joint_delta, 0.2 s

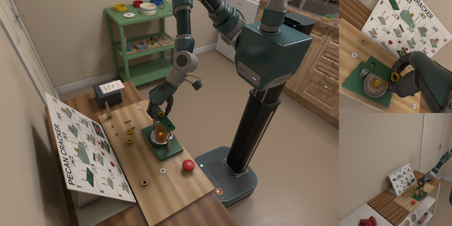R joints 138 12 -142 122 -112 41 -69, 493 0 171, 0 -1 -100, 100 7 0, 27, tips 15 28 124, 23 70 125, 6 70 125, -10 43 56, -22 42 51. Torso joints 720. Base. Camera 728 528 746, -32 -64 -70, -90 44 2

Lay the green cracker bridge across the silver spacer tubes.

R488504504501484509508485t501513496i499494499m500493498r500500500l501500501 B500500500
